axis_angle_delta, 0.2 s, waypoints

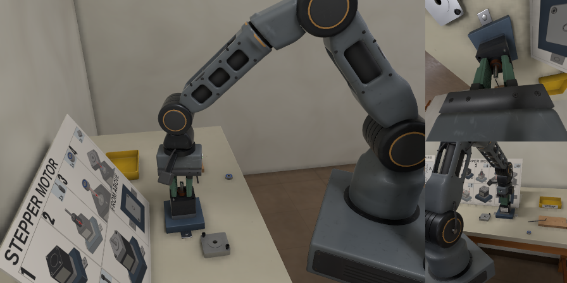R 482 163 87, 0 0 -100, 91 42 0, 23. Base. Camera 138 733 560, 37 -80 -47, -91 -42 -1

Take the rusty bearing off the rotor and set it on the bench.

position: 0.0 0.0 0.1; rotation: 0.62 -0.13 0.78 0.4; gripper: 0.0
base: 0.0 0.0 0.0
